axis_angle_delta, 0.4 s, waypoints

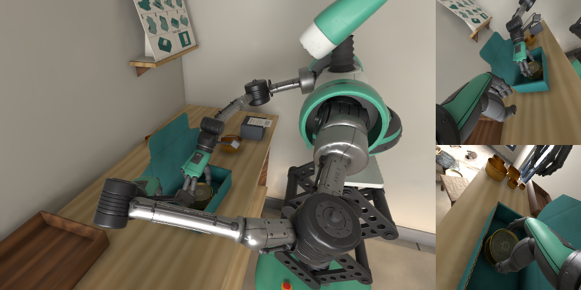R 428 251 64, -1 1 -100, 28 96 1, 82, tips 15 -2 124, 24 94 126, 6 96 125, -10 43 56, -22 42 51. L 441 473 188, 8 -19 -98, -38 90 -21, 26, tips 15 -26 124, 21 -68 126, 4 -67 125, -12 -68 121, -27 -69 109. Base. Camera 156 818 628, 29 -80 -52, -94 -33 -1

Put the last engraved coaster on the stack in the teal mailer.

right position: 0.2 -0.1 -0.4; rotation: 0.74 -0.59 -0.33 0.7; gripper: 6.8; thumb: 0.2 1.3 0.1; index: 0.0 -0.6 0.1; middle: 0.0 -0.6 0.0; ring: 0.0 -0.1 0.0; little: 0.0 0.0 0.0
left position: 0.0 -0.1 0.1; gripper: 2.6; thumb: 0.0 0.0 0.0; index: 0.0 0.0 0.0; middle: 0.0 0.0 0.0; ring: 0.0 0.1 0.0; little: 0.0 0.1 0.0
base: 0.0 0.0 0.0
